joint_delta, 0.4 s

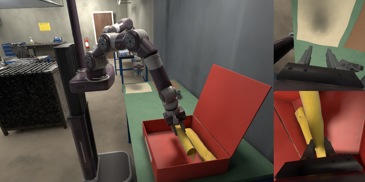R joints 43 52 20 80 42 19 -171, 459 -488 130, 31 1 -95, -95 1 -31, 32. L joints 27 36 23 107 0 15 -117, 374 344 159, -1 0 -100, 100 0 -1, 48. Torso joints 881. Base. Camera 187 -1088 631, 10 91 -40, 99 -13 -4

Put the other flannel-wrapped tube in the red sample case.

R517384835226505541492490 L500505486509500500500500 T499
